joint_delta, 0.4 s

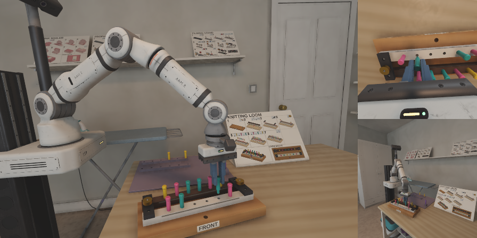R joints 19 58 76 0 46 59, 677 -210 124, 0 0 -100, -98 -22 0, 14. Torso joints 604. Base. Camera 550 -695 406, 2 99 -15, 100 -3 -6

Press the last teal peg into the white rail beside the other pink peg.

R499506497500497501486
